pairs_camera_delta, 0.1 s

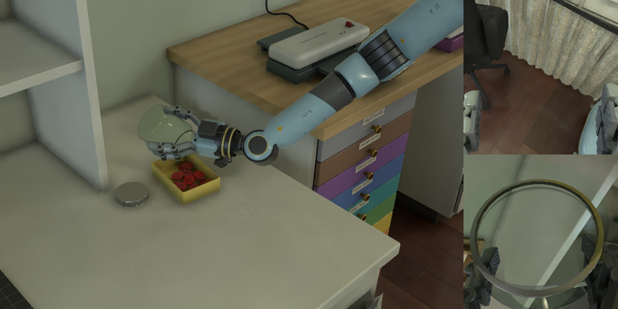R -158 -56 1346, -95 -19 24, -28 86 -42, 83. L 518 492 625, -79 22 57, 33 -63 70, 104. Camera 862, 1 -83 -56

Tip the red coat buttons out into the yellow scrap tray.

R: position x=+1 y=+0 z=-2 rotation rx=+11.0 ry=+2.5 rz=-6.1 grip=-20 | L: position x=+0 y=+0 z=+0 rotation rx=+0.0 ry=+0.0 rz=+0.0
